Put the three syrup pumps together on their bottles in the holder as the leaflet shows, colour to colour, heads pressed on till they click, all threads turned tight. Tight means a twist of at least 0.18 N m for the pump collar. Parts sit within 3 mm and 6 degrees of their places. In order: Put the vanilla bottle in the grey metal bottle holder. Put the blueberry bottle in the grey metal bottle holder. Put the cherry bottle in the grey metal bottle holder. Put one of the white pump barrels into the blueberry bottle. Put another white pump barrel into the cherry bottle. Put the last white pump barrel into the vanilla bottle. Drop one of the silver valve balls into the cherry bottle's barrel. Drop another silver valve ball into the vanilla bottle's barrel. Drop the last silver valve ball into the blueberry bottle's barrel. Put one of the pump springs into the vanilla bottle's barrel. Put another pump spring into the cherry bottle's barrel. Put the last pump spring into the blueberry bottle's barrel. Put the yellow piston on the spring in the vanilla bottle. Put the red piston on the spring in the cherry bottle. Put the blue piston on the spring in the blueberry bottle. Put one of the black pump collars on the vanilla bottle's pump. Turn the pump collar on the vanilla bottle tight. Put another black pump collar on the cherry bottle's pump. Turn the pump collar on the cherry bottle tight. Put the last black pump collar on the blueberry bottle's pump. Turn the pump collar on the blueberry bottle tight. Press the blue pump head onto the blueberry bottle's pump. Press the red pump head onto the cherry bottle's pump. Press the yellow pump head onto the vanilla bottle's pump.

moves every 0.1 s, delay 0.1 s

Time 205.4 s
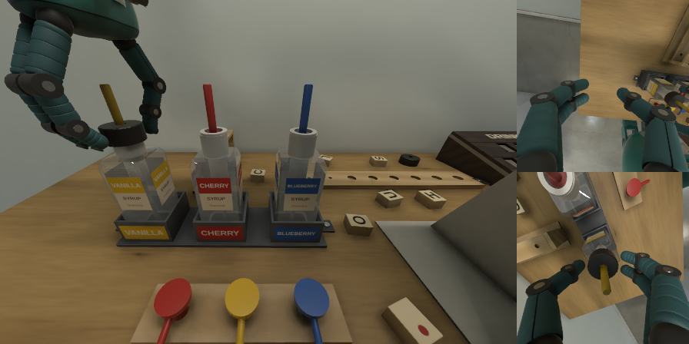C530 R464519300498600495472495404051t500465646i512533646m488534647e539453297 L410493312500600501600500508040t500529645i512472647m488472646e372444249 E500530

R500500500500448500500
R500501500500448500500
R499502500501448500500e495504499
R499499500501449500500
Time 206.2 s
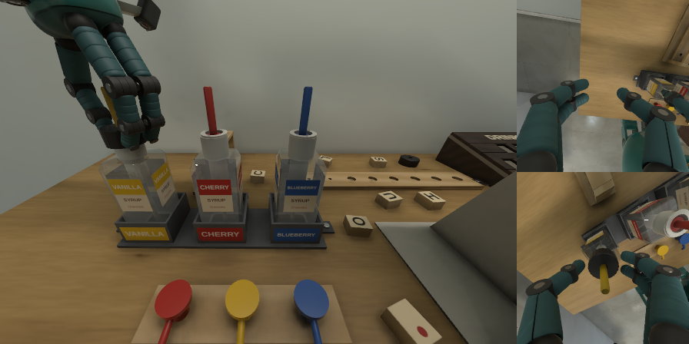C530 R464519300505600497590495456051t500465646i512533646m488534647e535458296 L410494312500600501600500508040t500529645i512472647m488472646e372444248 E500530

R500500500e500496500
hold
hold
hold
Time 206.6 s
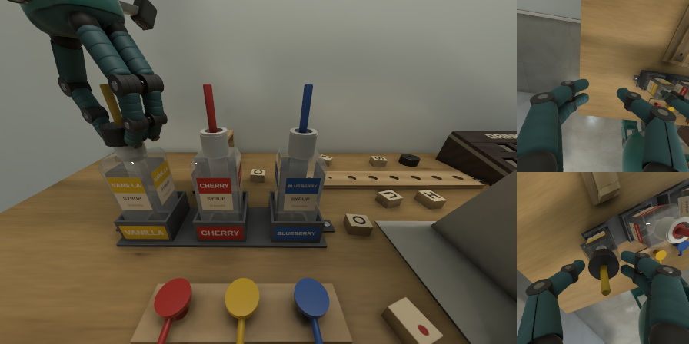C530 R464519300505600497591495460051t500465646i512533646m488534647e535456296 L410493312500600501600500508040t500529645i512472647m488472646e372444249 E500530

R499499499501500501500t500505500i500496501m500495500
R498499499501500502500
R498499499501500502500t500505500m500495500
Rt500505500i500495500m500494500
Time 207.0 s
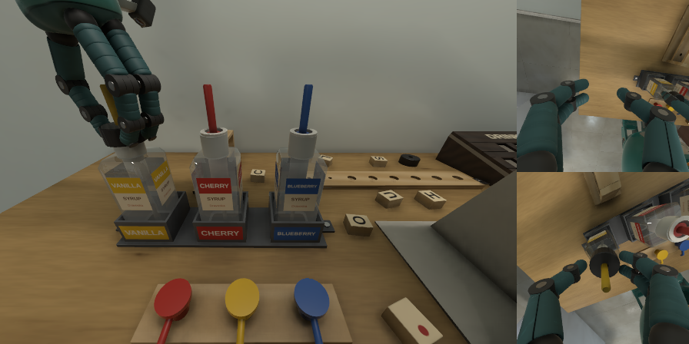C530 R463518300503600499592497460044t500469646i512530647m488530647e536456296 L410493312500600501600500508040t500529645i512472647m488472646e372444249 E500530

Rt500506500i500494500m500494500
R500500500500502500500t500506500m500494500
R500501500500511500500t500503500i500499500m500494500
R500501501500522500500t500505499i500496499m500496499
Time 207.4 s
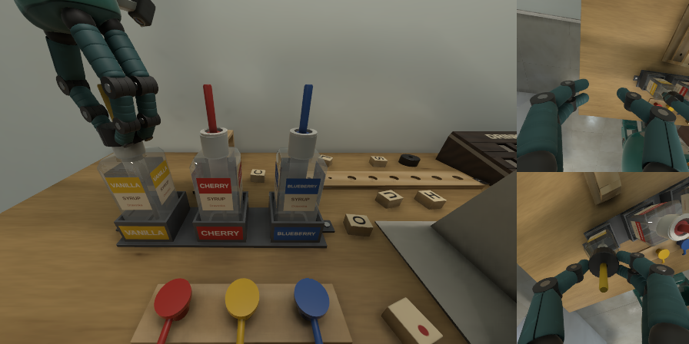C530 R463518300502600499590497457036t500473646i512527647m488525647e536456296 L410493312500600501600500508040t500529645i512472647m488472646e372444249 E500530

R500501501499534500500t500513496i500489497m500490497
R500501500499544500500t500521492i500483495m500485495e502497500
R501500500500550500500t500522491i500482494m500483494
R501500500500552500500t500523491i500481494m500483494
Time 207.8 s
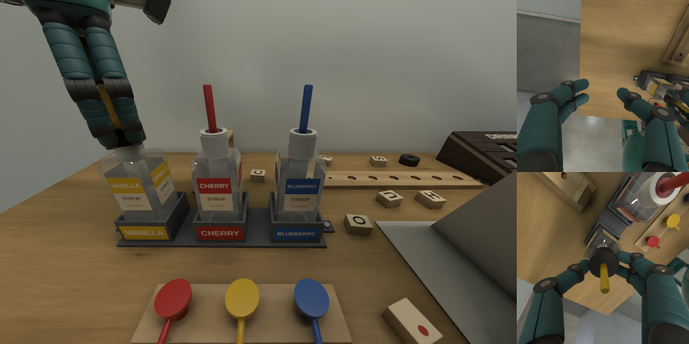C530 R463519300501600498553497415033t500475645i512526647m488524647e536456296 L410493312500600501600500508040t500529645i512472647m488472646e372444249 E500530

R500500500499552500500t500522492e502495500
R500500500499552500500
R500500499499552500500
R501500499499552500500e502494500
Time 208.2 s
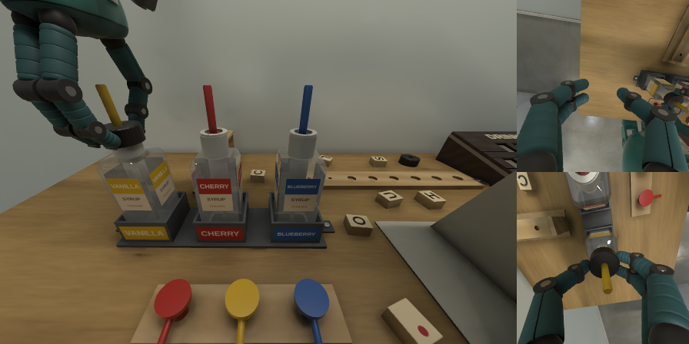C530 R463519300499600498477497403033t500475645i512526647m488524647e538454296 L410494312500600501600500508040t500529645i512472647m488472646e372444249 E500530

R500500499499553500500
R500500499499553500500
R500500499499552500500e501493499
R500501499499552500500
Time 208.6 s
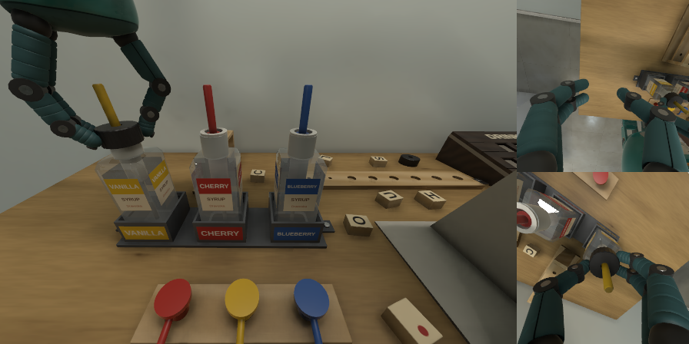C530 R463519300498600499414498448033t500475645i512526647m488524647e538451296 L410493312500600501600500508040t500529645i512472647m488472646e372444249 E500530

R499501499499552500500e501492498
R499501499500552501500
R499501499500553501500e499489497
R499501500499553501500
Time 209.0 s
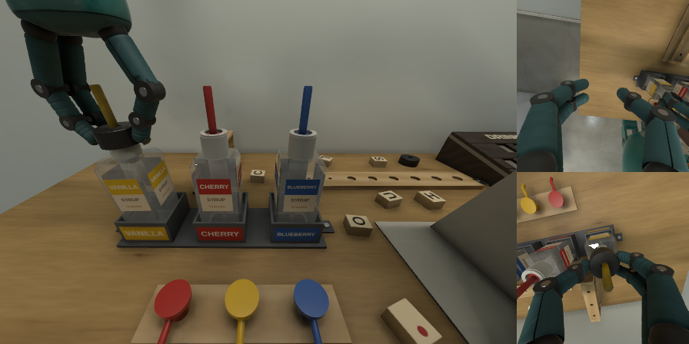C530 R463519300498600501403498525032t500475645i512526647m488524646e538448295 L410494312500600501600500508040t500529645i512472647m488472646e372444249 E500530

R499501500499552500500
R499501500500552500500e496491496
R499501500500552501500
R499501499500552501500e496491496
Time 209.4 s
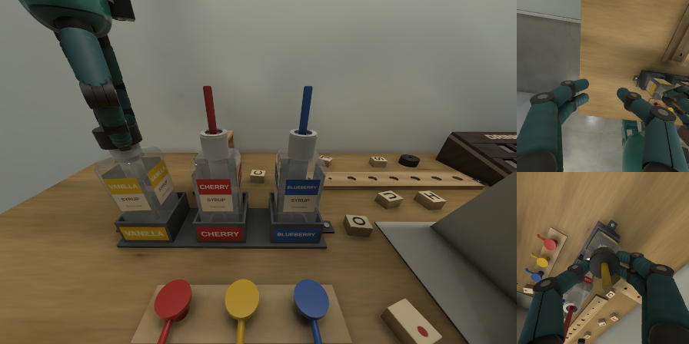C530 R463519300499600503450497587032t500475645i512526647m488524646e536444293 L410494312500600501600500508040t500529645i512472647m488472646e372444249 E500530

R499501500500553500500
R499501500500553500500e492490494
R500501500500552500500
R500501500499552500500
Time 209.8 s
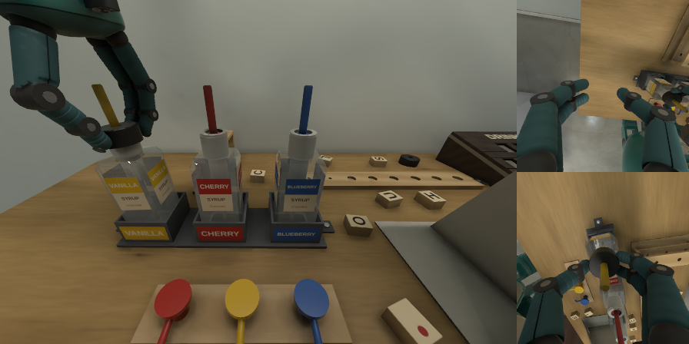C530 R463519299501600503527497596032t500475645i512526647m488524646e534439291 L410494312500600501600500508040t500529645i512472647m488472646e372444249 E500530

R499501500499551500500e494491494
R499501500500548500500
R499501501500540500500
R500501501500529501500
